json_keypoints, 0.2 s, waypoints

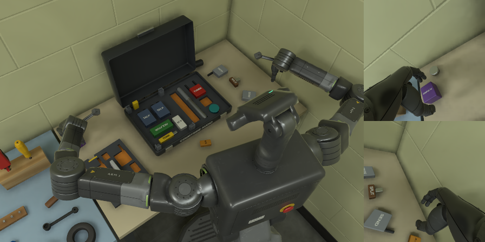R 502 -397 144, -1 -1 -100, 77 -64 0, 44, tips 15 17 124, 24 76 125, 7 76 125, -10 40 66, -21 39 59. L 544 506 70, 0 -1 -100, -91 -41 0, 70, tips 15 -4 124, 24 -90 126, 6 -89 125, -10 -40 66, -21 -39 60. Base. Camera -319 355 1268, 53 -20 -82, -35 -94 0
{"right": {"points": [502.7, -396.5, 264.4, 477.5, -376.6, 144.5, 526.5, -417.7, 144.4], "thumb": [15.1, 17.4, 124.4], "index": [23.6, 76.1, 125.3], "middle": [6.6, 76.4, 125.1], "ring": [-9.7, 39.9, 65.8], "little": [-21.1, 39.2, 59.2]}, "left": {"points": [543.7, 507.9, 189.8, 502.6, 487.9, 70.0, 584.9, 525.0, 69.6], "thumb": [15.0, -4.0, 124.3], "index": [23.7, -89.5, 125.6], "middle": [6.3, -89.1, 125.3], "ring": [-9.8, -40.0, 66.1], "little": [-21.5, -38.7, 59.7]}, "base": [0.0, 0.0, 0.000]}

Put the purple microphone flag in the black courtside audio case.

{"right": {"points": [502.8, -396.8, 264.0, 477.7, -376.9, 144.1, 526.2, -417.7, 143.9], "thumb": [15.3, 17.4, 124.5], "index": [23.6, 76.2, 125.3], "middle": [6.6, 76.5, 125.4], "ring": [-9.8, 39.8, 65.5], "little": [-20.9, 39.1, 59.3]}, "left": {"points": [545.9, 514.3, 182.2, 505.4, 495.4, 62.0, 587.5, 532.8, 62.4], "thumb": [15.1, -5.0, 124.3], "index": [23.7, -89.7, 125.6], "middle": [6.2, -88.7, 125.3], "little": [-21.3, -38.7, 59.8]}}
